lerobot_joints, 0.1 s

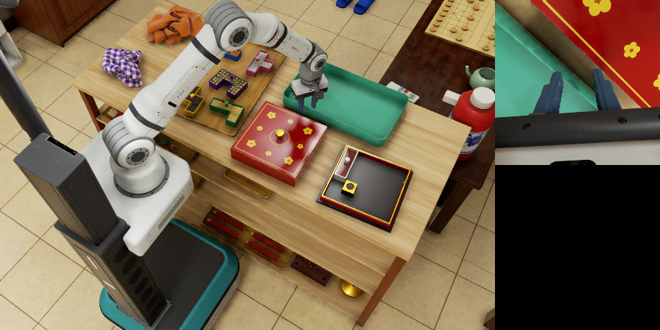R joints 27 48 89 -1 43 104, 599 -274 86, 0 -1 -100, -77 64 -1, 36. Torso joints 546. Base. Camera -400 -681 1314, 46 31 -83, 53 -85 -2
{"j1.pos": 26.8, "j2.pos": 48.3, "j3.pos": 88.7, "j4.pos": -0.7, "j5.pos": 42.7, "j6.pos": 103.7, "grip.pos": 32, "t1.pos": 546.2, "forward.pos": 0.0, "left.pos": 0.0, "turn_left.pos": 0.0}

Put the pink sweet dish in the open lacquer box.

{"j1.pos": 21.4, "j2.pos": 48.6, "j3.pos": 88.0, "j4.pos": -0.6, "j5.pos": 43.1, "j6.pos": 108.6, "grip.pos": 32, "t1.pos": 546.2, "forward.pos": 0.1, "left.pos": 0.0, "turn_left.pos": 0.0}
